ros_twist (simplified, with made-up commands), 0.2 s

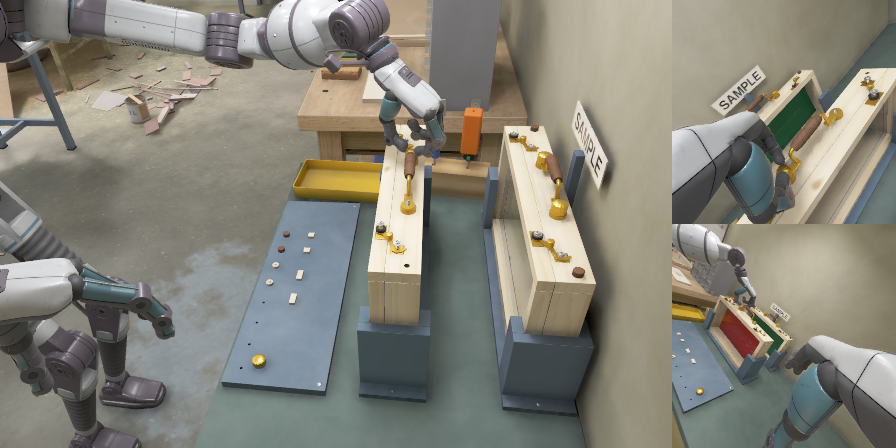R 619 -516 348, 25 15 -96, 84 46 30, 119, tips 21 -14 152, 30 130 154, 6 130 155. L 931 39 269, 0 1 -100, -93 38 1, 4, tips 24 -41 133, 27 -75 135, 8 -54 93. Base. Camera 952 -829 783, -16 77 -62, 99 15 -6

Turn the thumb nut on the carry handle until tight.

right_twist: {linear: {x: 0.000, y: 0.000, z: 0.000}, angular: {x: 0.00, y: 0.00, z: 0.00}}
right_gripper: {position: 0.119}
right_thumb: {thumb_x: 0.000, thumb_y: 0.000, thumb_z: 0.000}
right_index: {index_x: 0.000, index_y: 0.000, index_z: 0.000}
right_middle: {middle_x: 0.000, middle_y: 0.000, middle_z: 0.000}
left_twist: {linear: {x: 0.004, y: -0.003, z: 0.000}, angular: {x: -0.01, y: 0.01, z: -1.42}}
left_gripper: {position: 0.003}
left_thumb: {thumb_x: 0.000, thumb_y: 0.000, thumb_z: 0.000}
left_index: {index_x: 0.000, index_y: 0.000, index_z: 0.000}
left_middle: {middle_x: 0.000, middle_y: 0.000, middle_z: 0.000}
cmd_vel: {linear: {x: 0.000, y: 0.000}, angular: {z: 0.00}}
